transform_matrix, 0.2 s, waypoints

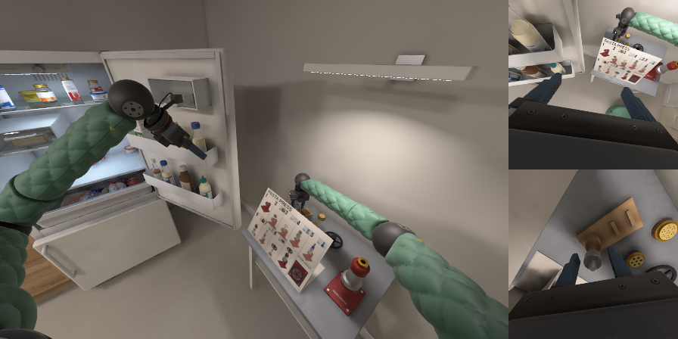R 979 -97 894, 0 1 -100, 20 -98 0, 52. L 617 323 1437, 52 -28 -81, -56 -82 -8, 110. Base. Camera 154 22 1685, 82 16 -54, 19 -98 0
right matrix: 0.981 0.195 0.005 0.979 0.195 -0.981 0.006 -0.097 0.006 -0.005 -1.000 0.894; gripper: 0.052
left matrix: 0.643 -0.561 0.522 0.617 -0.491 -0.825 -0.281 0.323 0.588 -0.076 -0.805 1.437; gripper: 0.110
base: 0.000 0.000 0.000

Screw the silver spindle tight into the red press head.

right matrix: 0.981 0.193 0.000 0.979 0.193 -0.981 -0.004 -0.097 -0.001 0.004 -1.000 0.893
left matrix: 0.643 -0.561 0.522 0.617 -0.492 -0.824 -0.280 0.322 0.587 -0.077 -0.806 1.437
base: 0.000 0.000 -0.001
